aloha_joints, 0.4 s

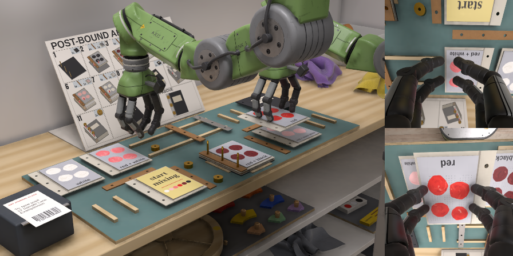R joints -9 -29 51 87 126 140 46, 395 -149 97, 0 -1 -100, 0 100 -1, 67, tips 18 -40 146, 18 43 146, -18 43 147, -18 -43 147. L joints -3 2 49 50 45 -126 -43, 542 169 96, -1 -1 -100, 1 100 -1, 13, tips 18 14 147, 18 -15 147, -18 -15 147, -18 15 146. Torso joints 768. Base. Camera -496 939 626, 69 -62 -38, -67 -74 -2
[-0.056, 0.029, 0.854, 0.872, 0.787, -2.203, -0.744, 0.10, 0.018, 0.014, 0.147, 0.018, -0.015, 0.147, -0.018, -0.015, 0.147, -0.018, 0.015, 0.146, -0.166, -0.501, 0.889, 1.511, 2.191, 2.436, 0.798, 0.53, 0.018, -0.040, 0.146, 0.018, 0.043, 0.146, -0.018, 0.043, 0.147, -0.018, -0.043, 0.147, 0.768, 0.000, 0.000, 0.000]

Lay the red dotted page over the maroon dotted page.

[0.015, 0.236, 0.695, 0.759, 0.703, -2.076, -0.883, 0.10, 0.018, 0.015, 0.147, 0.018, -0.015, 0.147, -0.018, -0.014, 0.147, -0.018, 0.014, 0.146, -0.461, -0.342, 0.760, 1.468, 2.224, 2.408, 1.117, 0.41, 0.018, -0.023, 0.143, 0.018, 0.015, 0.141, -0.018, 0.016, 0.142, -0.018, -0.015, 0.142, 0.768, 0.000, 0.000, 0.000]
